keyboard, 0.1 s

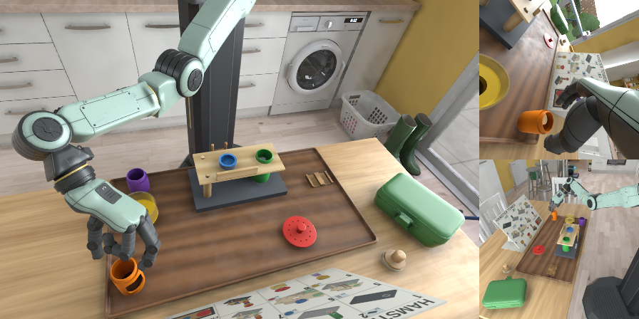R -189 529 216, -5 87 -48, 99 0 -11, 74, tips 20 9 148, 31 102 150, 9 103 150, -13 49 80. Base. Camera 659, 6 73 68, 100 -9 0

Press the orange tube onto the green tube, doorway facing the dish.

> f2
